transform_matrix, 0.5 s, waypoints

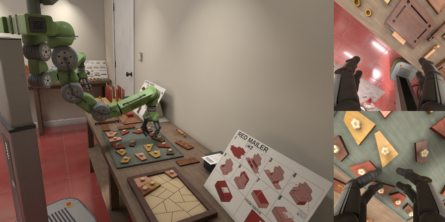R 502 -348 74, -1 0 -100, -47 88 0, 31, tips 18 -24 147, 18 23 147, -18 23 147, -18 -23 147. L 459 462 209, -1 0 -100, 34 -94 0, 126, tips 18 74 147, 18 -74 147, -18 -74 147, -18 74 147. Base. Camera -355 -1323 640, 68 67 -30, 71 -70 4
right matrix: -0.880 -0.475 -0.006 0.502 -0.475 0.880 -0.001 -0.348 0.006 0.002 -1.000 0.074; gripper: 0.031; thumb: 0.018 -0.024 0.147; index: 0.018 0.023 0.147; middle: -0.018 0.023 0.147; ring: -0.018 -0.023 0.147
left matrix: 0.941 0.337 -0.005 0.459 0.337 -0.941 0.000 0.462 -0.005 -0.002 -1.000 0.209; gripper: 0.126; thumb: 0.018 0.074 0.147; index: 0.018 -0.074 0.147; middle: -0.018 -0.074 0.147; ring: -0.018 0.074 0.147
base: 0.000 0.000 0.000

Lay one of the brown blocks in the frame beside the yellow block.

right matrix: -0.906 -0.424 -0.002 0.632 -0.424 0.906 0.001 -0.191 0.001 0.002 -1.000 0.069; index: 0.018 0.024 0.147
left matrix: 0.941 0.337 -0.005 0.459 0.337 -0.941 0.001 0.462 -0.004 -0.002 -1.000 0.209
